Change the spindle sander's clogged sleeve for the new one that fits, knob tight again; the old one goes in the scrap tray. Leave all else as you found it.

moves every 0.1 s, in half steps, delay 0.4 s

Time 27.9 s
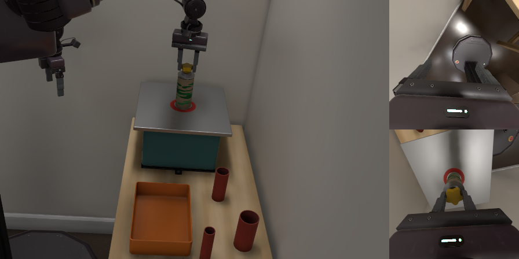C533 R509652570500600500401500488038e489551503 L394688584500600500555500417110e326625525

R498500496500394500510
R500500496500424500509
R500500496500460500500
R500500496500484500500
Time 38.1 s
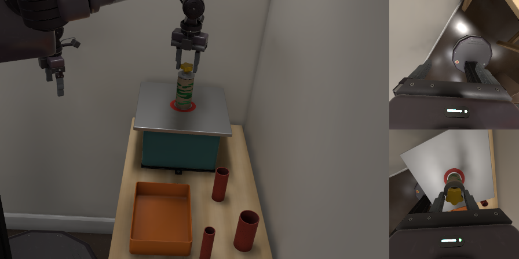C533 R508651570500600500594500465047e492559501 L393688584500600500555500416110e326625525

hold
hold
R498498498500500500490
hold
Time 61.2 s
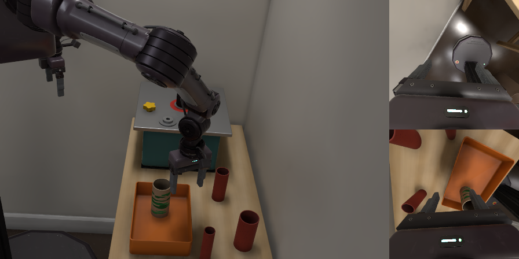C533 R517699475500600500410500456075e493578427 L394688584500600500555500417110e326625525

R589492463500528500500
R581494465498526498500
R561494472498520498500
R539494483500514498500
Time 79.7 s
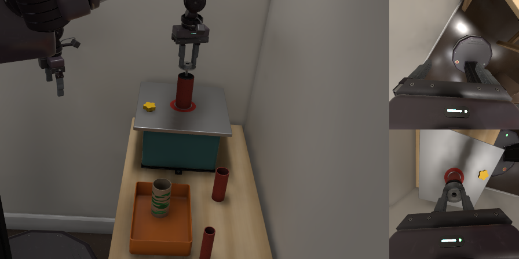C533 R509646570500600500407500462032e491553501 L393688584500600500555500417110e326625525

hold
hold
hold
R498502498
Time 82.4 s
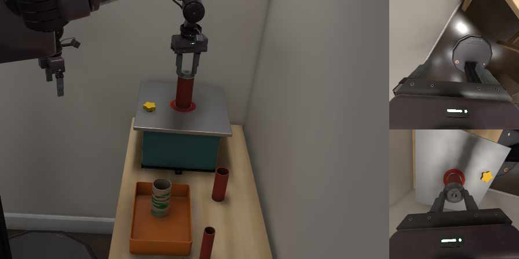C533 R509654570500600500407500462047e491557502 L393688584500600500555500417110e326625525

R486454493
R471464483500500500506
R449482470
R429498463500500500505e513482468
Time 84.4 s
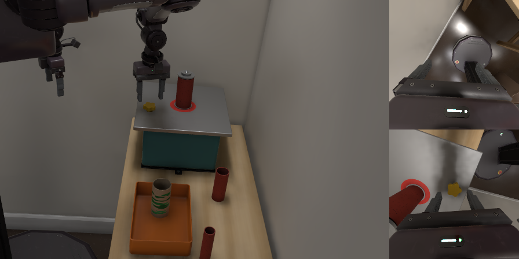C533 R480675556500600500407500462061e496565496 L393688584500600500555500416110e326625525

R498520498
R498506498
hold
hold
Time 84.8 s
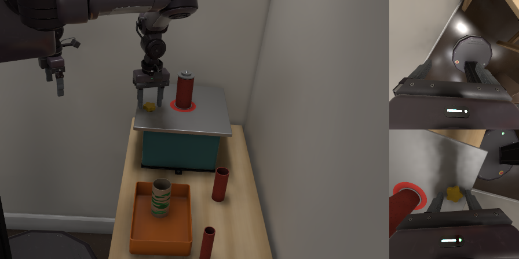C533 R480683556500600499407500462052e495570497 L394688584500600500555500417110e326625525

hold
hold
R500498498500500500477
hold
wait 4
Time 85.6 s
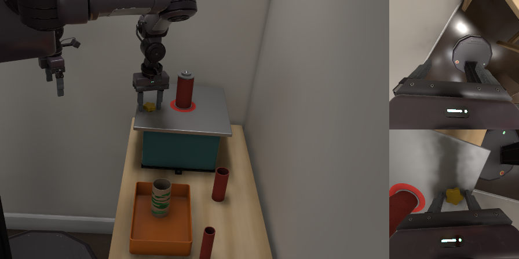C533 R480685556500600500407500462052e495572498 L393688584500600500555500417110e326625525

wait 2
R498474498
R498448498
R502430500
R506422500500498500500
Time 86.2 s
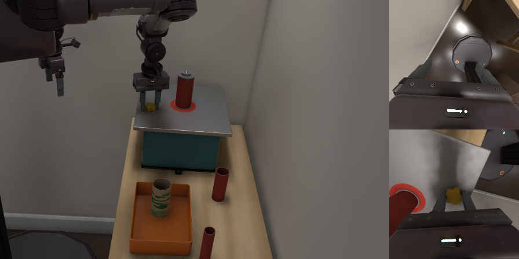C533 R480685556500600500407500462037e495572498 L393688584500600500555500417110e326625525

R514418505500488500500
R520420509500478500500e496442490
R533420515500470500500
R541422519500466500500
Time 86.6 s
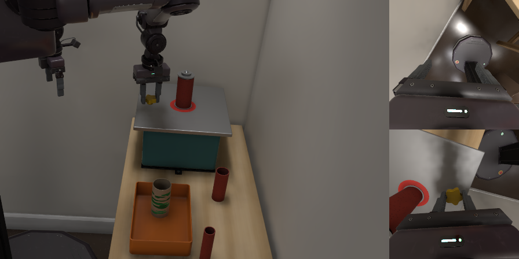C533 R481675557500600500407500462037e496566496 L393688584500600500555500416110e326625525

R543442520500472500500
R541464519500478500500
R539478517500482500500
R539486517500480500500
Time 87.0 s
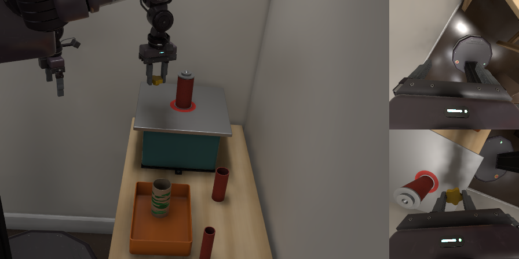C533 R486657559500600500414500449037e495554493 L393688584500600500555500417110e326625525

R547492522500476498500
R557494526500472498500
R551496524500476500500
R537498517502484500500
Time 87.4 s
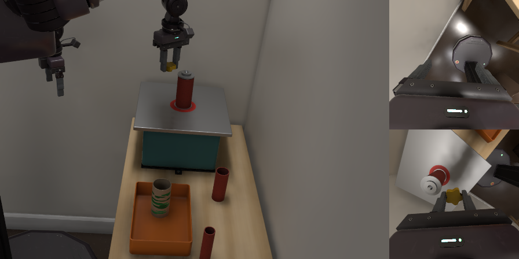C533 R496648564500600500426500432037e492548495 L394688584500600500555500417110e326625525

R518500507
hold
hold
R498498496500500500500
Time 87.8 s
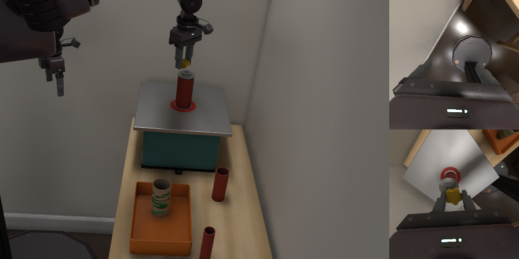C533 R506647569500600500439500421037e490549501 L393688584500600500555500417110e326625525

R498498498500496500500
R498504498500480500500
R498508498500464500500
R498508498500464500500
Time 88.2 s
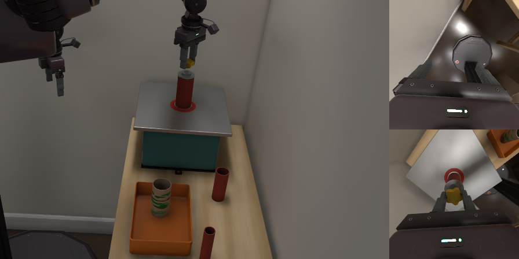C533 R509647570500600500442500419037e489549502 L393688584500600500555500416110e326625525

R498508498500472500500
R498510498
R500512498500504500500
R500508498500546500500
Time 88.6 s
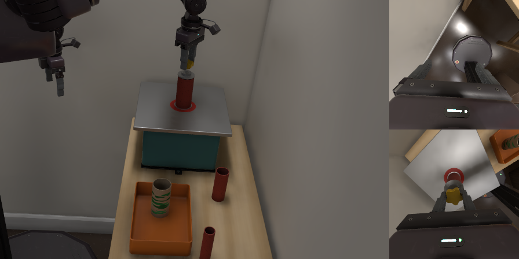C533 R509648570500600500454500411037e489549502 L394688584500600500555500417110e326625525

R498502496500590500500
R498502496500610500500
R498502496500614500500
R498502496500614500500
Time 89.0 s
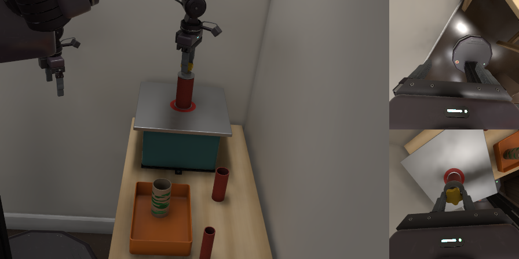C533 R509651570500600500460500409038e489550503 L393688584500600500555500417110e326625525

R498502496500614500500
R498502496500614500500
R498502496500614500500e500512504
R498502496500614500500e496498506
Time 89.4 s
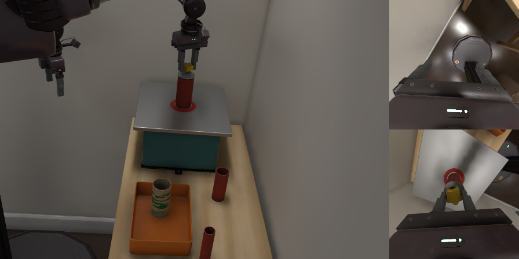C533 R509651570500600500410500456037e491555502 L394688584500600500555500416110e326625525

R498502496500614500500e496502508
R498502496500614500500e498506506
R498502496500614500500e498502504
R498502496500614500500e496504508
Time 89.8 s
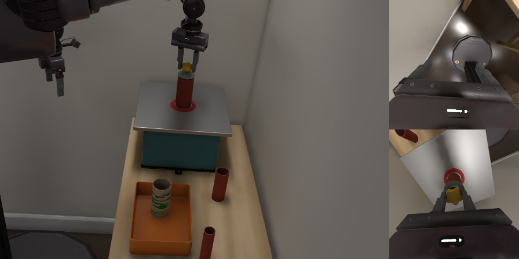C533 R509651570500600500408500539037e492560501 L394688584500600500555500417110e326625525

R498502498500612500500e496504508
R498502498500612500500e496504508
R498502498500614500500e496504508
R498502498500614500500e498504504
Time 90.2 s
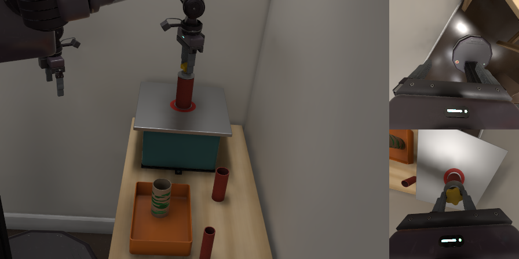C533 R509651570500600500469500595037e492559501 L393688584500600500555500416110e326625525

R498502498500614500500e498504504
R498502498500614500500e498504504
R498502498500614500500e500508502
R498502498500614500500e498504504
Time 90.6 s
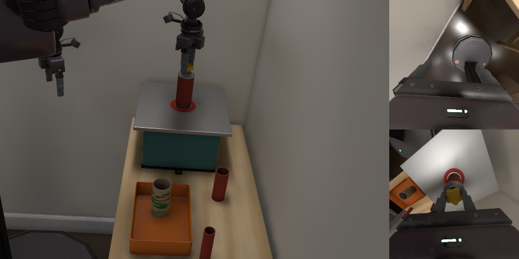C533 R509651570500600500551500586037e492559501 L393688584500600500555500416110e326625525

R498502498500614500500e498498502
R498502498500614500500e500502500
R498502498500614500500e500502500
R498502498500614500500
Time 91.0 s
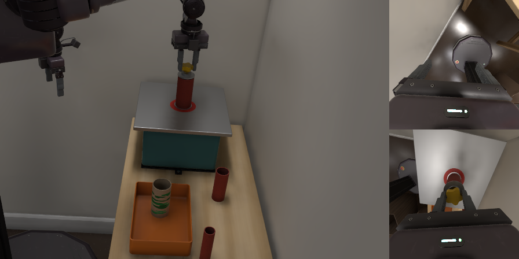C533 R509651570500600500598500518037e492560501 L393688584500600500555500416110e326625525

R498502498500606500500
R498498498500566500500
R498496498
R498494498500504500500
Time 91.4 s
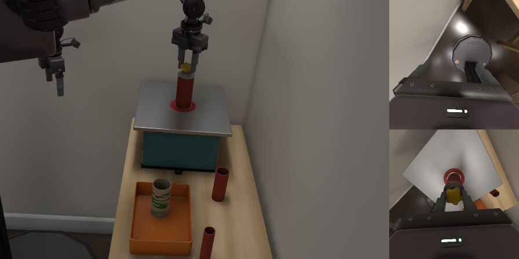C533 R509651570500600500578500437037e492559501 L393688584500600500555500416110e326625525

R498490498
hold
hold
R498494498
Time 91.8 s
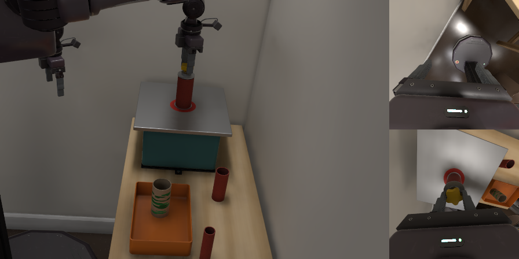C533 R509651570500600500538500408037e493563500 L394688584500600500555500417110e326625525

R498498498500500500510
hold
hold
hold
hold
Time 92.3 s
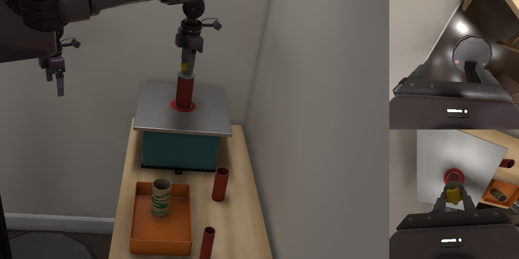C533 R509651570500600500538500407037e493563500 L394688584500600500555500417110e326625525

hold
R498500496500492500500
R498500496500452500500e496484502
R500500496500410500500
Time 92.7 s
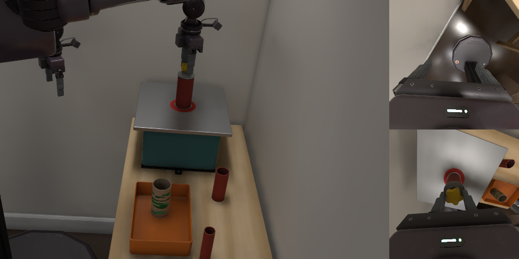C533 R509651570500600500538500407047e493563500 L394688584500600500555500417110e326625525

R498498496500390500500
R498498496500388500500e490474508
R500498498500386500500
R498500498500386500500
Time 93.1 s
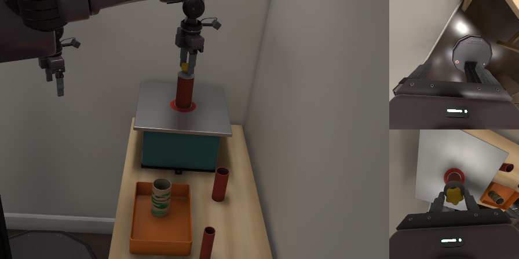C533 R509651570500600500552500414047e493561501 L394688584500600500555500417110e326625525

R498500498500386500500e486476510
R500498496500386500500
R498498496500386500500e496494502
R498498498500388500500e502508500
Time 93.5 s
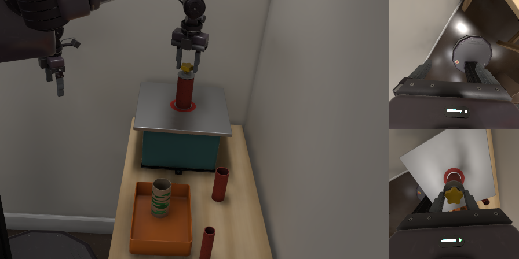C533 R509651570500600500600500493047e490554502 L393688584500600500555500416110e326625525

R500498498500388500500
R500498498500386500500e496498504
R498498496500386500500e500504502
R498498496500386500500e502506500
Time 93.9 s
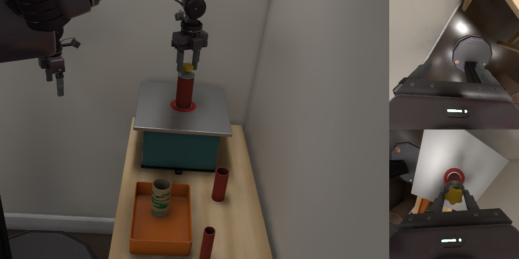C533 R508651570500600500577500564047e489551503 L393688584500600500555500417110e326625525

R498498498500386500500e500504502
R500500498500386500500e498502504
R500500498500386500500e498500502
R498498498500386500500e500502500
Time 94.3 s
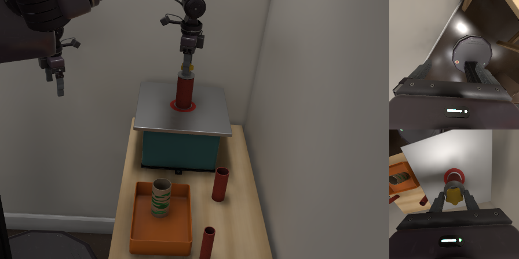C533 R509651570500600499502501600047e489551503 L393688584500600500555500416110e326625525

R498498498500386500500e500502500
R498498496500386500500e500504502
R498498496500386500500e500500500
R500498498500386500500e498498502
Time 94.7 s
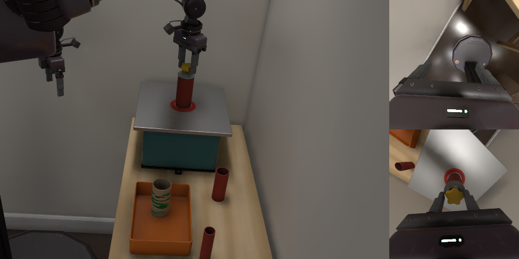C533 R509651570501600500418501558047e489551503 L393688584500600500555500417110e326625525

R500498498500386500500e498502504
R498500498500394500482e500506502
R498500498500424500500
R498498496500458500500
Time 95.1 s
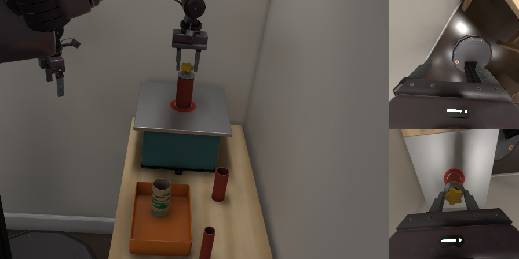C533 R509651570501600500403501475047e489551503 L393688584500600500555500416110e326625525

R498496498500482500500
R498498496
hold
hold
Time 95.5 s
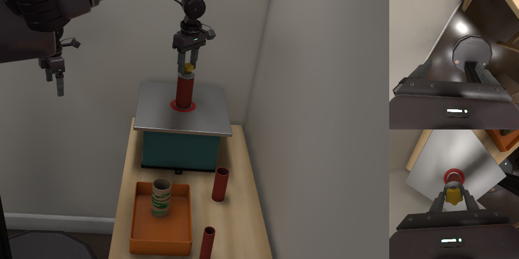C533 R509651570500600500437500423047e489551503 L394688584500600500555500417110e326625525

hold
hold
R498498496500548500500
R498498496500596500500
R498498496500612500500
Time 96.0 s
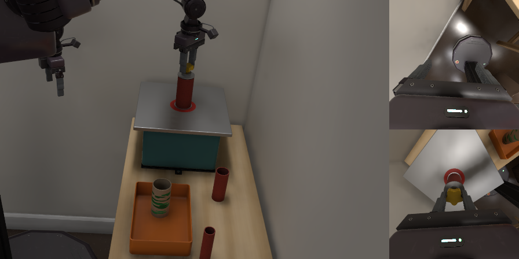C533 R509651570500600500443500418038e489550503 L394688584500600500555500416110e326625525

R498498496500612500500
R498498498500612500500
R498498498500612500500
R498498496502612500500e504516500
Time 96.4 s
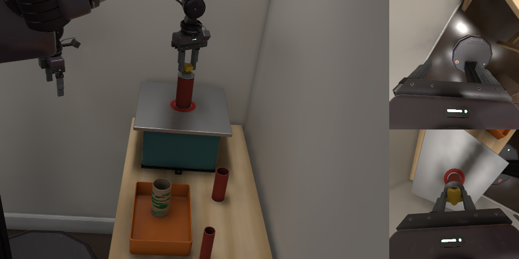C533 R509651570501600500408501461038e491554502 L394688584500600500555500417110e326625525

R498498496502614500500e500502502
R498498496500614500500e498504504
R498498496500612500500e498500502
R498498496500612500500e498500502
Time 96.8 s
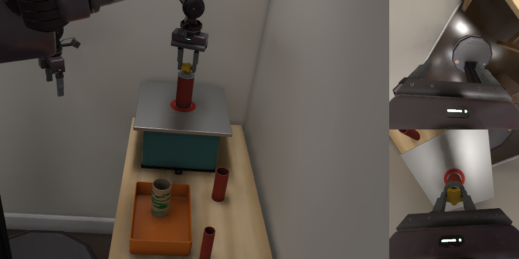C533 R509651570500600500406501534038e492559501 L393688584500600500555500417110e326625525

R498498496500612500500e498504504
R500498496500612500500e498504504
R500498496500614500500e498498502
R500498496500614500500e498502504
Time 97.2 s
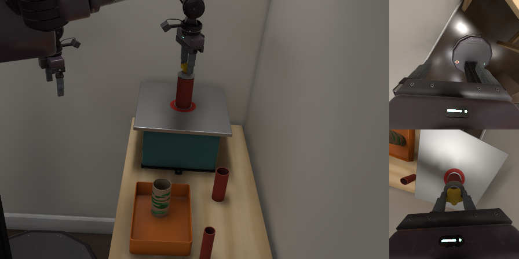C533 R509651570500600499464501593038e492559501 L394688584500600500555500417110e326625525

R498498496500612500500e498504504
R498498496500612500500e498500502
R498498496500614500500e498502504
R498498496500614500500e498506506
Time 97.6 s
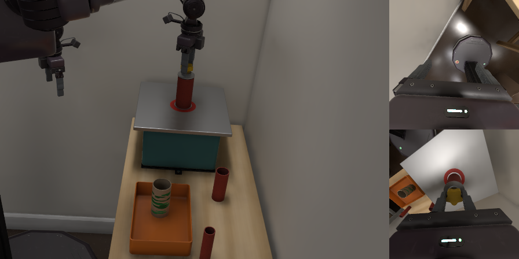C533 R509651570500600500547501588038e492559501 L393688584500600500555500417110e326625525

R498498496500612500500e498502504
R498498496500612500500e498502504
R498498496500612500500e498502504
R498498496500614500500e498502504
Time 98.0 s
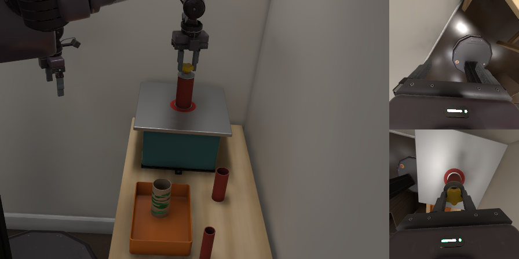C533 R509651570499600500598501522038e492559501 L394688584500600500555500416110e326625525

R498498496500608500510e498508506
R498498496500576500500
R498498496500540500500
R498498496498516500500
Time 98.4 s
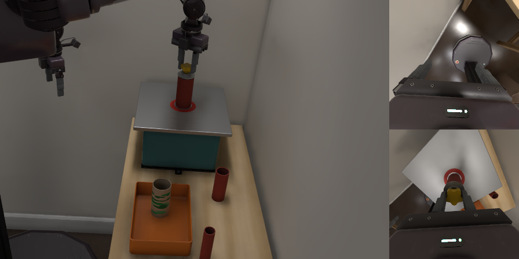C533 R509651570500600500574501432038e493560500 L393688584500600500555500417110e326625525

R500498498500504500500
hold
R498500498500500500500
hold
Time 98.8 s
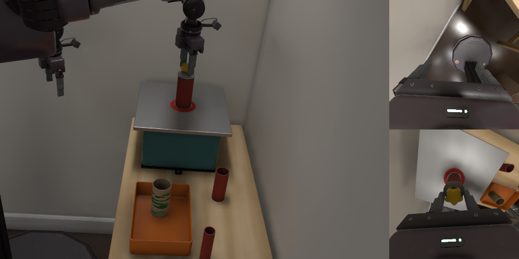C533 R509651570500600500543500410048e493561500 L394688584500600500555500416110e326625525

R498498496
hold
hold
hold
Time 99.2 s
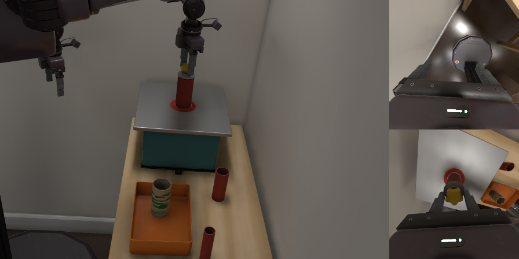C533 R509651570500600500542500409048e493561500 L394688584500600500555500417110e326625525

R498498498500452500500
R498498498500404500500e490478510
R498498498500388500500
R498498498500388500500e488472508
R498498498500386500500
R500498498500386500500
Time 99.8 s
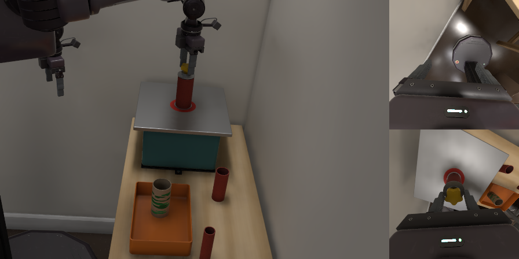C533 R509651570500600500555500417048e493561501 L394688584500600500555500416110e326625525

R500500496500388500500
R498500496500388500500e494490504
R498498498502386500500e500502502
R500498498500386500500e500504502
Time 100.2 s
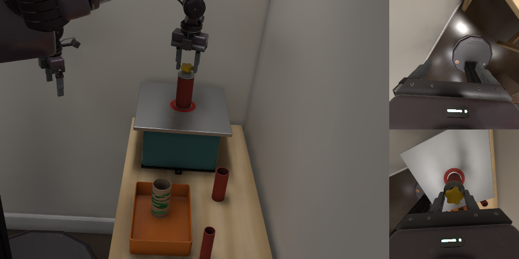C533 R508651570500600499599500487048e490554502 L393688584500600500555500417110e326625525

R500498496500388500500e498502504
R498498498500388500500e498500502
R498498498500386500500e498500502
R498498498500386500500e500504502
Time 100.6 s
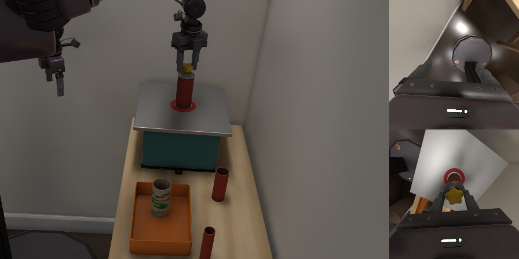C533 R509651570500600500567500575048e489552503 L393688584500600500555500416110e326625525

R498500498500386500500
R500500498500388500500e496498504
R500498496500388500500e500502500
R500498496500386500500e502504498
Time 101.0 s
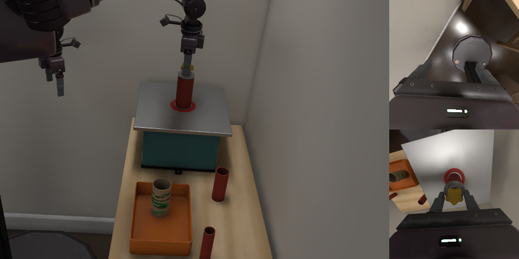C533 R509651570500600499498501600048e489551503 L394688584500600500555500417110e326625525

R498498498500386500500e502506500
R498498498500386500500e500504502
R498498498500388500500e498500502
R498498498500388500500e498500502
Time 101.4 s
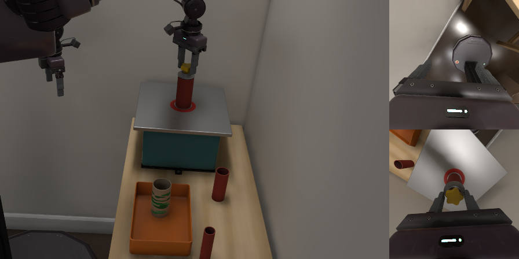C533 R509651570500600500417501555048e489551503 L393688584500600500555500417110e326625525

R498498498500386500500e500504502
R500500496500392500482e502506500
R500500496500424500500
R498498498500460500500
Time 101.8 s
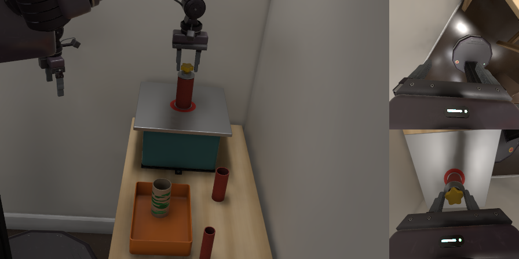C533 R509651570501600500401501483048e489551503 L394688584500600500555500417110e326625525

R498498498500482500500
hold
hold
hold
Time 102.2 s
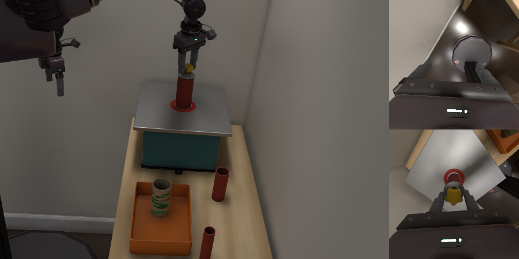C533 R509651570500600500439500421048e489551503 L393688584500600500555500416110e326625525

hold
R498498496500548500490
R498498496500596500500
R498498496500612500500
R498498496500612500500
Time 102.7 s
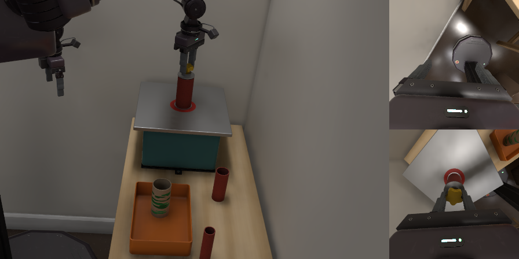C533 R509651570500600500446500416038e489550503 L394688584500600500555500417110e326625525

R498498498500614500500
R498498496500614500500
R498498496500612500500e502518502
R498498496500612500500e498504504
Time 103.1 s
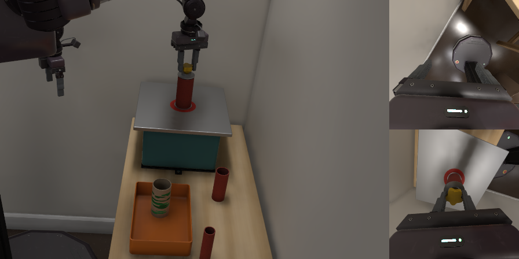C533 R509651570500600500405500468037e491554502 L394688584500600500555500417110e326625525

R498498496500614500500e496498506
R498498496500612500500e498500502
R498498496500612500500e498500502
R500498496500614500500e496498506
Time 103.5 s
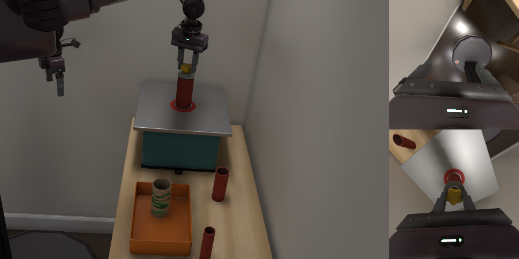C533 R509651570500600500420500560037e492560501 L393688584500600500555500417110e326625525

R500498496500614500500e498502504
R500498496500612500500e498504504
R500498496500612500500e498504504
R498498496500614500500e500506502
